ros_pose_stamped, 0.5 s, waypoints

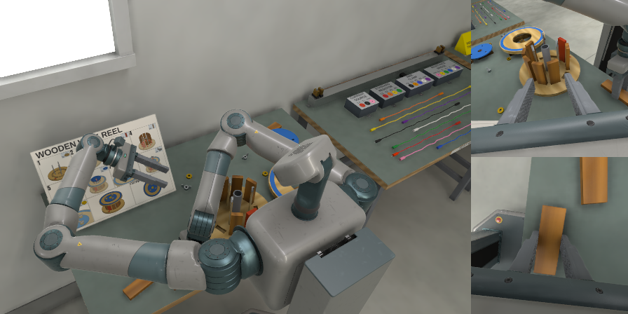R 266 229 865, -1 19 -98, 100 1 0, 41. L 523 183 1085, -44 -75 -50, -87 50 0, 58. Base. Camera -363 559 2115, 57 -43 -69, -54 -84 8
right_pose: {position: {x: 0.2656, y: 0.2293, z: 0.8652}, orientation: {x: -0.700, y: -0.708, z: -0.066, w: 0.069}}
right_gripper: {position: 0.0410}
left_pose: {position: {x: 0.5232, y: 0.1828, z: 1.0853}, orientation: {x: 0.433, y: -0.749, z: 0.249, w: 0.435}}
left_gripper: {position: 0.0580}
base: {forward: 0.0000, left: 0.0000, turn_left: 0.000}

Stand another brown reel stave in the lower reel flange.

right_pose: {position: {x: 0.2842, y: 0.2186, z: 0.9193}, orientation: {x: -0.748, y: -0.653, z: -0.099, w: 0.064}}
right_gripper: {position: 0.0298}
left_pose: {position: {x: 0.5115, y: 0.1844, z: 1.0863}, orientation: {x: 0.524, y: -0.693, z: 0.131, w: 0.477}}
base: {forward: -0.0004, left: -0.0005, turn_left: 0.000}
